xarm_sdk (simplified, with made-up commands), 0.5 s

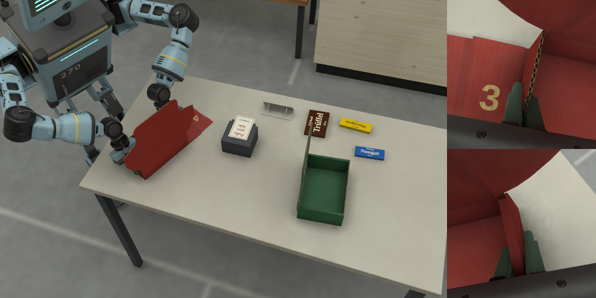R 571 -100 22, 42 2 -91, 5 -100 0, 10. L 541 128 17, 31 2 -95, 5 -100 0, 2. Base. Camera 1632 -472 1445, -49 37 -78, 68 73 -7
right.set_servo_cartesian([571.1, -100.2, 22.1, -179.9, -24.7, 3.0])
right.set_gripper_position(78)
left.set_servo_cartesian([541.4, 128.3, 17.3, 180.0, -18.3, 3.1])
left.set_gripper_position(19)
base.move(0.0, 0.0, 0.0)

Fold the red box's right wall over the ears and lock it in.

right.set_servo_cartesian([575.7, -103.4, 22.7, -180.2, -28.2, 2.8])
right.set_gripper_position(73)
left.set_servo_cartesian([541.3, 129.0, 8.6, 180.0, -17.4, 2.9])
left.set_gripper_position(0)
base.move(-0.2, 0.0, 0.0)
